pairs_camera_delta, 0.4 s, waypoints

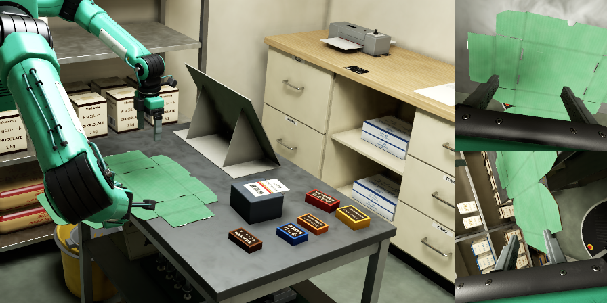R -321 138 1635, -31 7 95, 17 99 -2, 40. L -246 -64 1951, -6 90 42, 55 38 -74, 100. Base. Camera 1763, 6 -91 -42

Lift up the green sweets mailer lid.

R: position x=-58 y=+65 z=-6 rotation rx=+20.7 ry=+6.1 rz=+11.7 | L: position x=+0 y=+0 z=+0 rotation rx=+0.0 ry=+0.0 rz=-0.1 | base forward=+0 left=+0 turn_left=+0.0
